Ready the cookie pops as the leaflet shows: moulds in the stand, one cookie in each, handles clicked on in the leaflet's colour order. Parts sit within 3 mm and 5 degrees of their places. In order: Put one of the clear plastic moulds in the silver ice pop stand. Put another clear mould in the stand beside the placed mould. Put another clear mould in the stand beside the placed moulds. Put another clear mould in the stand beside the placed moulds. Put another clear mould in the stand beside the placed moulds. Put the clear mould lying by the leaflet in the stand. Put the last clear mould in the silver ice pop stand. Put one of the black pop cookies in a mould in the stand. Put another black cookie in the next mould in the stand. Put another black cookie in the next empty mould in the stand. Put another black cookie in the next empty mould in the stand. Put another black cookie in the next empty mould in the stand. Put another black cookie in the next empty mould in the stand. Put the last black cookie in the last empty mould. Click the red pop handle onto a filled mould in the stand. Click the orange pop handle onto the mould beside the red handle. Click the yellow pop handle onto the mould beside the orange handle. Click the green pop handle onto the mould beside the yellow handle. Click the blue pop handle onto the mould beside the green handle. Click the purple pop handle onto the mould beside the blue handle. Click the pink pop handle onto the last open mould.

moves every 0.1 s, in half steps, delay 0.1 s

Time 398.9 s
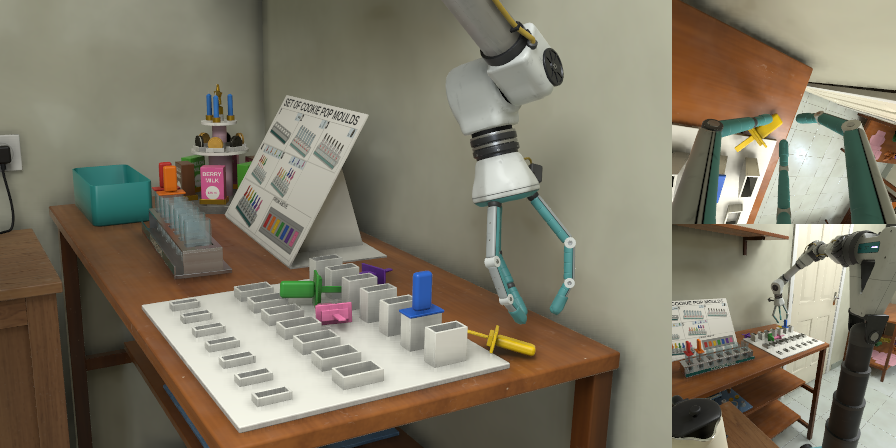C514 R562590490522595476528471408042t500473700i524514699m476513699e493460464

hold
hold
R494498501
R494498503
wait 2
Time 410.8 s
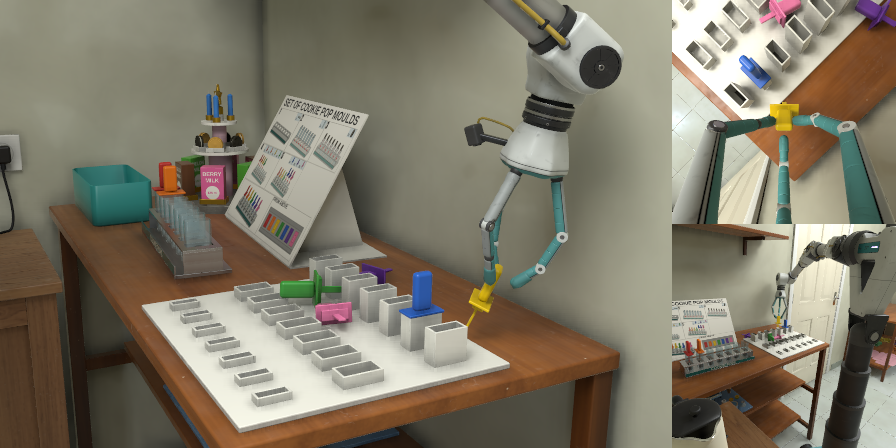C514 R552579499477597507572512568029t500480699i519511699m483510699e494460466

R461466509505500517500
R476480504
R488488502501500504500
hold
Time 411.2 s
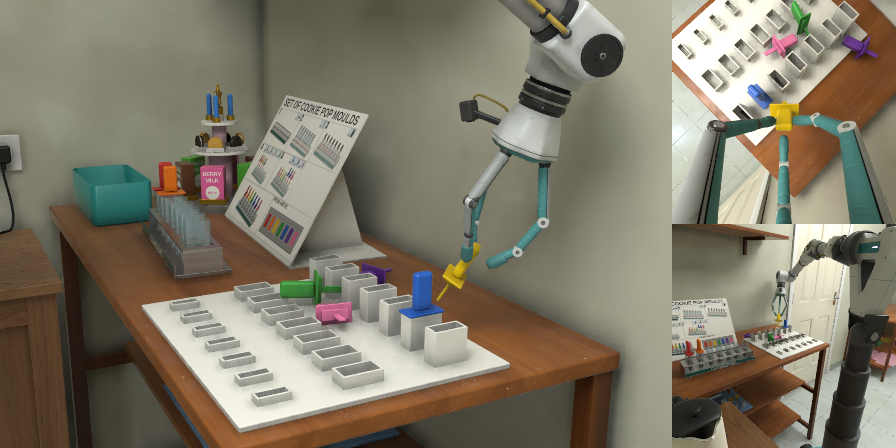C514 R545574501468594510571517569029t500480699i519511699m483510699e493458465

hold
hold
Rt500505499i494496498m505497498
Rt500509497i489493496m510494496
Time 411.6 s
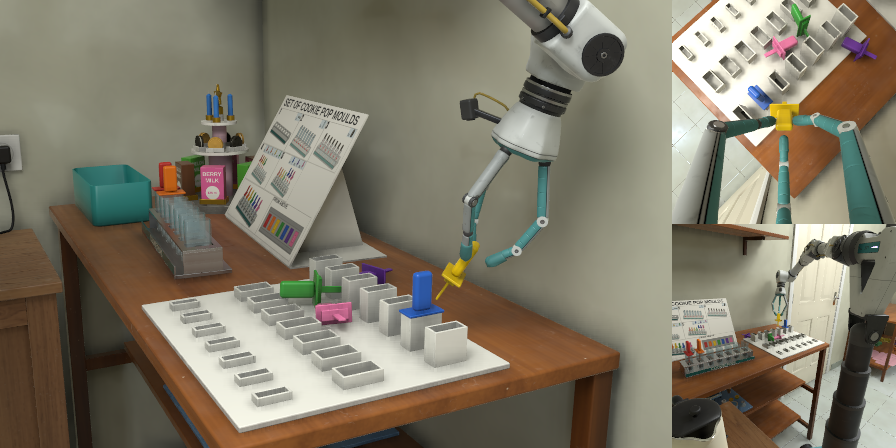C514 R545573501467594510571517569029t500480699i519511699m483510699e493458465

R496494499t500511497i487491496m512493496
Rt500511497i488490496m509495497
Ri490488496
R496494499i491486496m502499499
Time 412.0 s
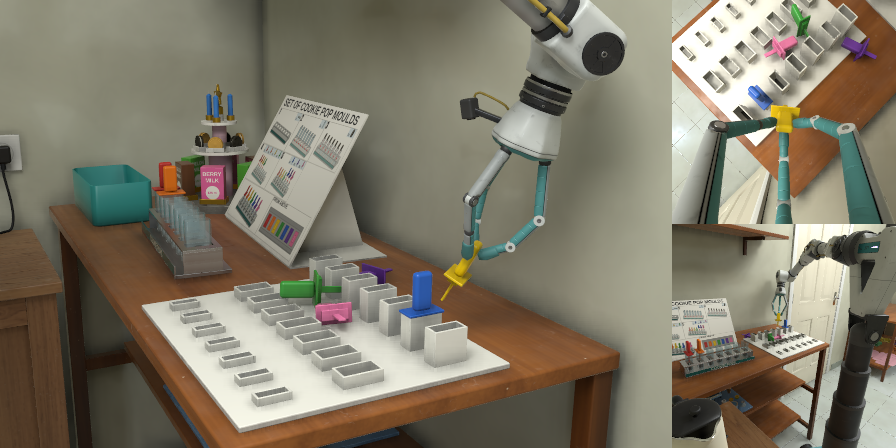C514 R545573501467594510571517569017t500482699i515513698m494504696e493458465

R496490499
R496486499
R494472499502498500500
R494454499502496500500i491486496
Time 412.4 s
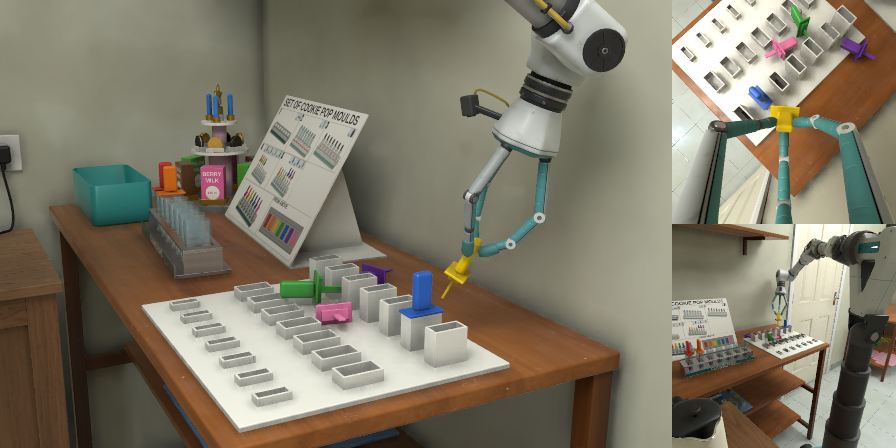C514 R545572501468594510571517569017t500482699i515512699m494504695e493457465

R491434497502492500500
R486420498504488497500i491485496e495466483
R467422499508476497500e490452475
R445434501511458494500
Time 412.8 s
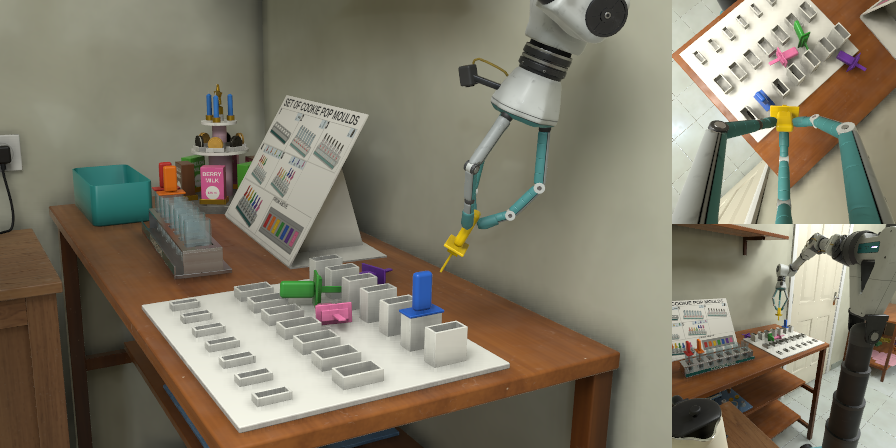C514 R544561501468594510567515573017t500482699i516511699m494504695e492450463

R415454502515438491500
R390472506520420486500
R369486508524408486500
R359492508524400488500i490485495m501500500e469452446
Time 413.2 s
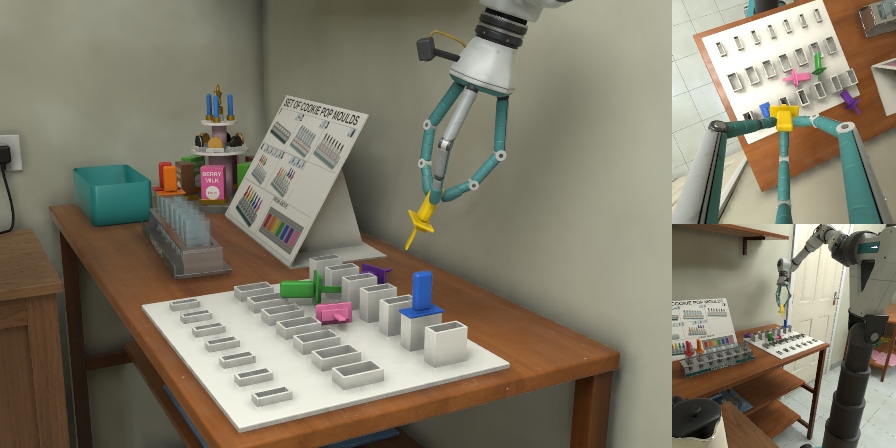C514 R530554502471595507534503594017t500482699i517511699m494503695e487434455

R357496506524396488500
R357496508522394488500
R358496514521394490500i489486495m502499500
R362496523519394491500e488492476
